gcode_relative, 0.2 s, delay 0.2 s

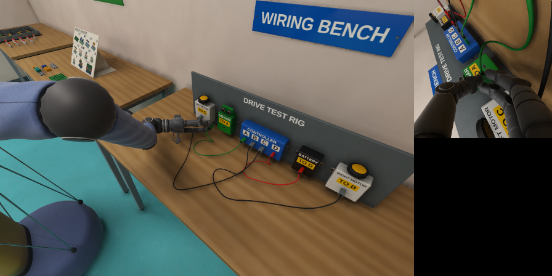R 942 -430 79, 87 -49 -11, 23 59 -77, 0, tips 0 -10 176, 15 12 178, -15 2 174. Base. Camera 501 -992 648, 45 58 -67, 78 -62 -1

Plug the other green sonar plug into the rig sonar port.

G91 G1 X5.0 Y-14.4 Z-4.0 A0.3 B-0.1 C1.3 S0.0
M100 (thumb) 0.0 1.9 -1.2
M100 (index) 0.0 -1.1 -1.0
